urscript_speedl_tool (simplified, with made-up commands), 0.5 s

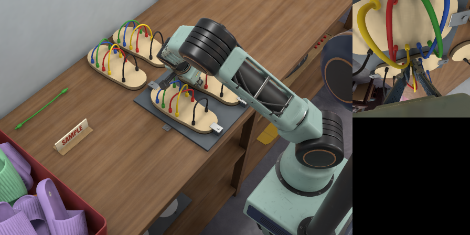R 73 1133 991, 29 88 39, -81 1 59, 10. Base. Camera 1191, 0 80 60, 100 0 0

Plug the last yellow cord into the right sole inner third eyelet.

speedl(in_tool([0.010, -0.003, 0.018, 0.00, 0.00, 0.00]), a=5)
rq_move(254)
set_base([0.000, 0.000, 0.000])
